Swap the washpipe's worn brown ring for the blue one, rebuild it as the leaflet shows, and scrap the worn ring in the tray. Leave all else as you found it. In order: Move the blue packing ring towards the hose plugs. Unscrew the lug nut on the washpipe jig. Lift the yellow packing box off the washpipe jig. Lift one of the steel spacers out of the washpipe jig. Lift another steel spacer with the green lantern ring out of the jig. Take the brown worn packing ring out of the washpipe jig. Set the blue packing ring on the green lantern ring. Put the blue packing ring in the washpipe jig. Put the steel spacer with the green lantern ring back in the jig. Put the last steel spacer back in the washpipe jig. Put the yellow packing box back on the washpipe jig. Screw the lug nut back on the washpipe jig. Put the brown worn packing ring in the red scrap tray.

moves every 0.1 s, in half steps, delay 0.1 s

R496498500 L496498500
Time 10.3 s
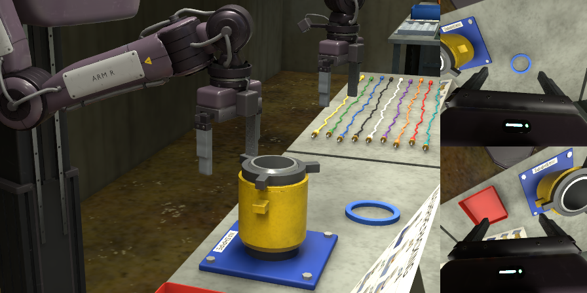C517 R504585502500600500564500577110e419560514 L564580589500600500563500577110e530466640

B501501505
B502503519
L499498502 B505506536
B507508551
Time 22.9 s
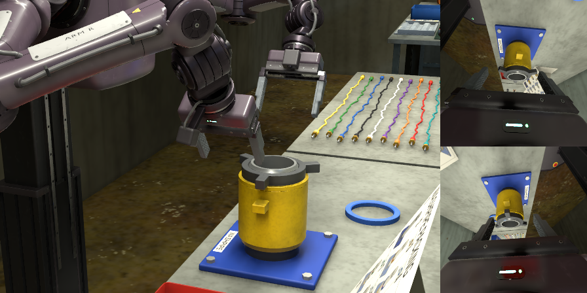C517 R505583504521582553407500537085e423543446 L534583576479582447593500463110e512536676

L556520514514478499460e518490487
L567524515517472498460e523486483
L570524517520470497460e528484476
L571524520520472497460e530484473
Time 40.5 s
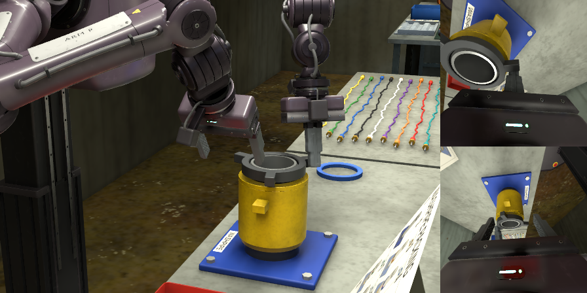C517 R505583504521582553407500537085e423543446 L544599542504597474599500516000e538515632

L419498568e484500557
L404498544e490500531
Re504496500 L397500511e503492490
L397500482e515490449
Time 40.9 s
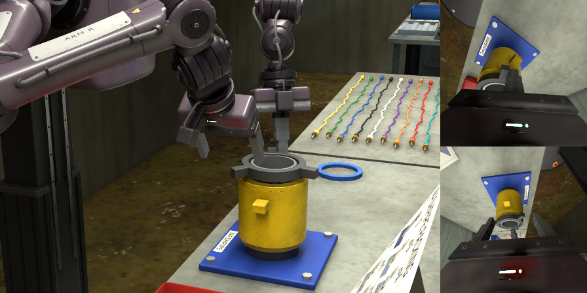C517 R505583504521582553407500537085e423543446 L528599558505597474599500516000e535516647

L405500452e523498410
L423498428e521502384
L448498409e512500379
L474498400
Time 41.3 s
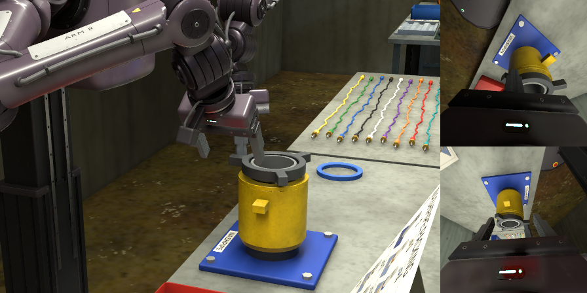C517 R505583504521582553407500537085e423543446 L509599549505597475599499516000e539514629

L508496400
L535496408
L563498424
L584498445e496496478
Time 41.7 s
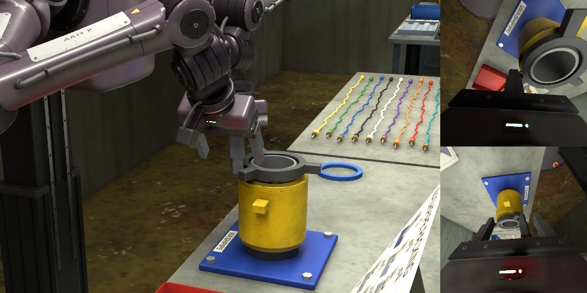C517 R505583504521582553407500537085e423543446 L509599526504597475599500516000e538515608

Re504500502 L600496474e503502506
L605496503
L598498536
L588496560
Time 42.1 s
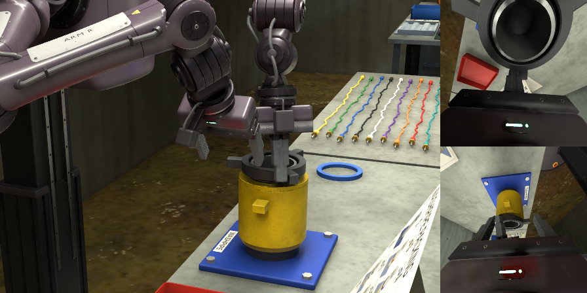C517 R505583504521582553407500537085e423543446 L530599519504597475599500516000e538515608

L563498583
L536498598e501494593
L506498605e493494594
L479498604e486496595
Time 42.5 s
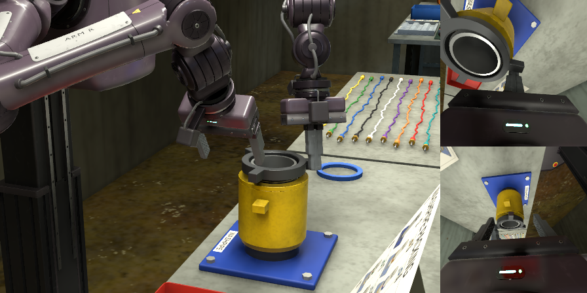C517 R505583504521582553407500537085e423543446 L544598535504597474599500516000e539515626

L449500593
L426500576
L407498548
L397498520e500498500
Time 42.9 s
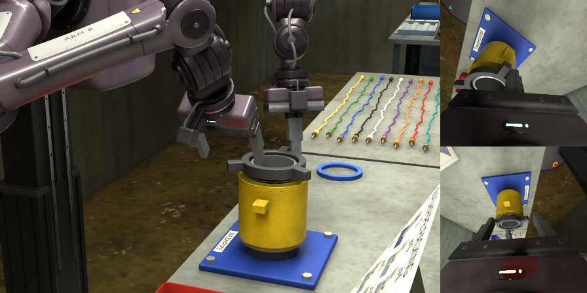C517 R505583504521582553407500537085e423543446 L535598555505597474599500516000e535515645

L397498486e514488453
L402500462e522490416
L424500446e520498407
L447498442e513504412
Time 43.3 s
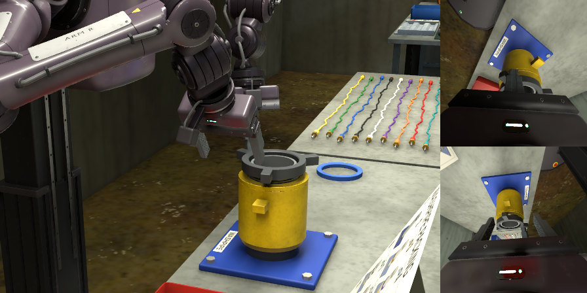C517 R505582504521582553407500537085e423543446 L514598554505597475599499516000e537513637

L468498454e506504433
L482498466499500502500e502498458
L490498472e501502469
L494498477e500504475
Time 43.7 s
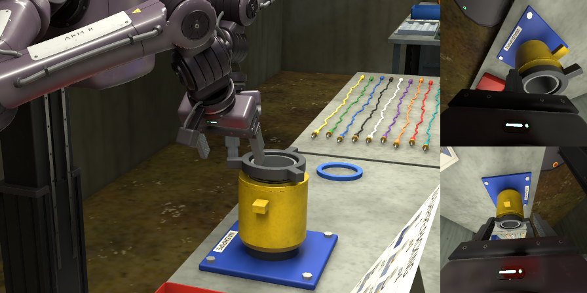C517 R505583504521582553407500537085e423543446 L506598543504597475599500516000e539513622

L497498485
hold
hold
hold
